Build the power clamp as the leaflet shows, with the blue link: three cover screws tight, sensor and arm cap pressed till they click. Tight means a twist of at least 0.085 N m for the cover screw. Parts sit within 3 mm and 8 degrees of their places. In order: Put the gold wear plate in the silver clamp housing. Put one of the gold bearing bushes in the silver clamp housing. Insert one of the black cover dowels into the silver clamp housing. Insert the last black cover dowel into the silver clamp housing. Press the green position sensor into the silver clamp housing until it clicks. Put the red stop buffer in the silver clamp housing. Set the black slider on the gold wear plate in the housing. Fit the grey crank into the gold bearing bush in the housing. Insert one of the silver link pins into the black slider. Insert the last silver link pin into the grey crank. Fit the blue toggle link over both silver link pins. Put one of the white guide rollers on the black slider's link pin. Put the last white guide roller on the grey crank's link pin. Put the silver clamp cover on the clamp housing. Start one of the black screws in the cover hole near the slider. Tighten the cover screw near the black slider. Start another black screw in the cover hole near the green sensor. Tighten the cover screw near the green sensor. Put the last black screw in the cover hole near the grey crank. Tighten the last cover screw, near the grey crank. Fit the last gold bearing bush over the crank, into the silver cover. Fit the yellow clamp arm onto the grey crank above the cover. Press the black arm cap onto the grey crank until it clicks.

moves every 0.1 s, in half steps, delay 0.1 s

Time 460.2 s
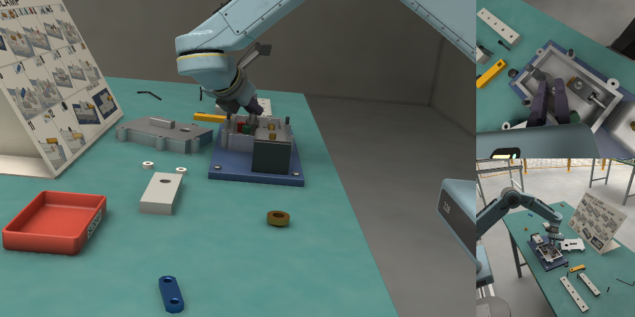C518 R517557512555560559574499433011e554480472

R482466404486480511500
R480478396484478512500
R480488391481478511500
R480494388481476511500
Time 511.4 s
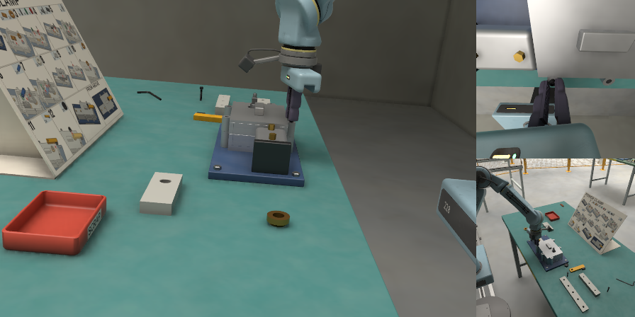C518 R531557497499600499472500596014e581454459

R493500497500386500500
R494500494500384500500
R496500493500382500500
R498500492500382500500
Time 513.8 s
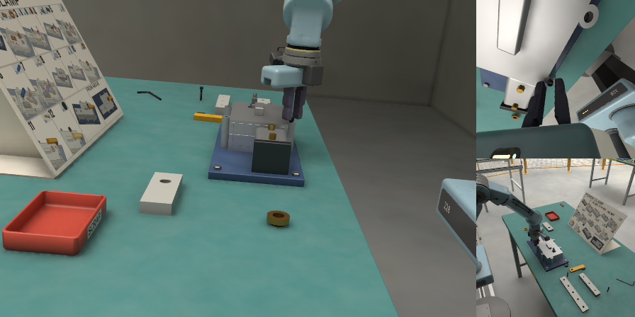C518 R533557497500600500574500568015e593452502

R496500498500470500500
R500500500501518497500
R503500501500564500500
R502500499500596500500
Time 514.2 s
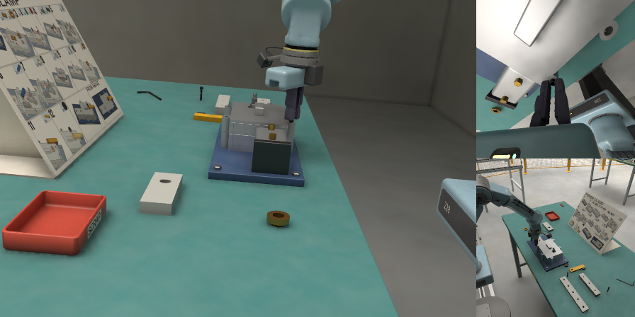C518 R533557496500600500566500575008e593453504

R503500498500610500500
R502500499502612499500
R502500499502614499500
R502500499500616500500
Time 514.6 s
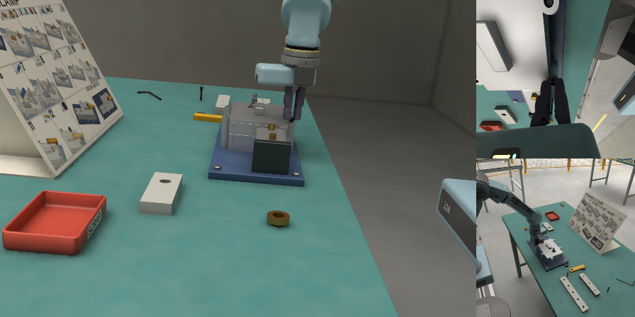C518 R533557496500600500600500505007e592451497

R502500499500614500500
R502500499502616499500
R502500499502616499500
R500500500502614499500
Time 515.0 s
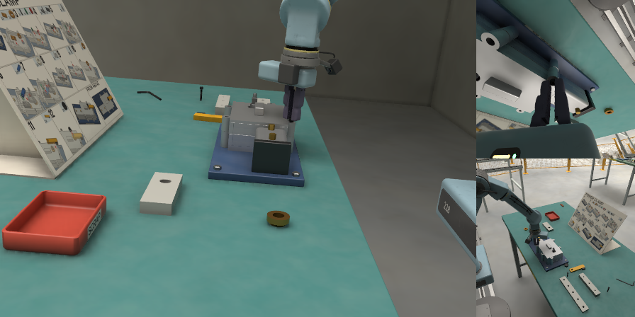C518 R532557495499600500570501428007e591450490

R500500500499616498500
R500500500499620498500
R500500500502622499500
R500500500501620497500
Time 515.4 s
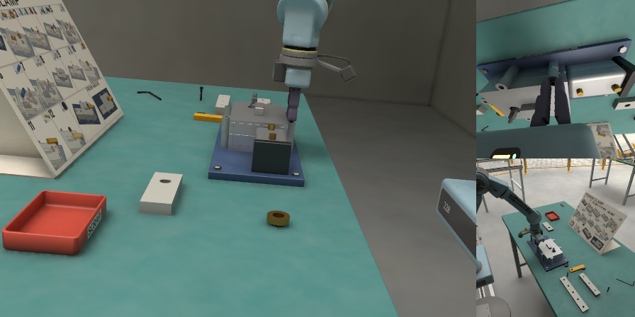C518 R532557495499600500490500400007e589449483

R501500502499620498500
R501500502499620498500
R501500502499618498500
R501500502500620500500
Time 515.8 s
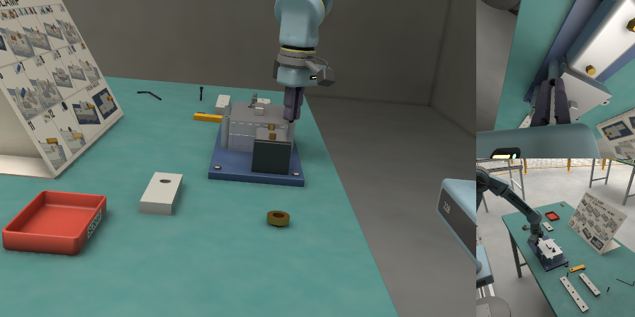C518 R531557495499600500423499436007e587450476

R502500503500620500500
R502500503500620500500
R502500503500618500500
R502500503498618501500e490508471
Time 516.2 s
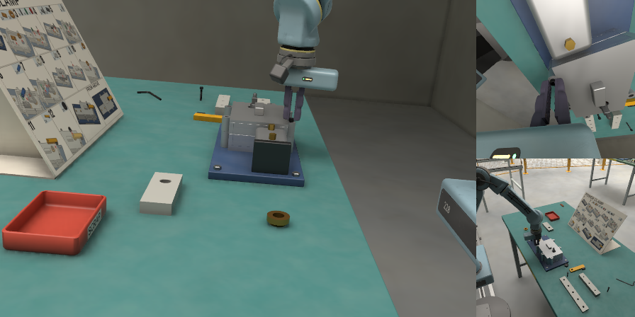C518 R531557496499600500405499531007e584451469

R504500502498618501500
R504500502500614500500
R504500502500604500500
R504500502500586500500
